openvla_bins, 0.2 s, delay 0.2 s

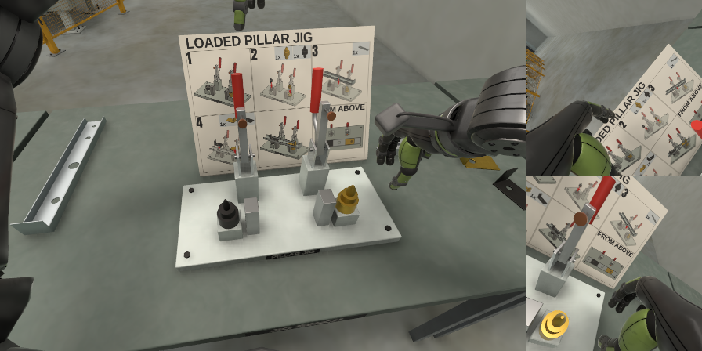R 223 -9 442, 0 65 76, 6 -76 65, 41, tips 15 19 125, 23 75 125, 6 75 125, -10 40 66, -21 39 59. L -23 -263 400, 0 68 73, -19 72 -67, 96, tips 15 12 123, 23 -106 124, 6 -106 125, -10 -40 66, -21 -39 60. Base. Head 11 47. Camera 448, 0 -68 -73

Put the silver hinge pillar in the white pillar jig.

154 120 139 127 153 159 86 128 130 128 128 128 128 128 128 128 128 128 128 128 128 128 128 128 128 128 128 128 255 128 128 128 128 128 128 128 128 128 128 128 128 128 128 128 128 128 128 128 128
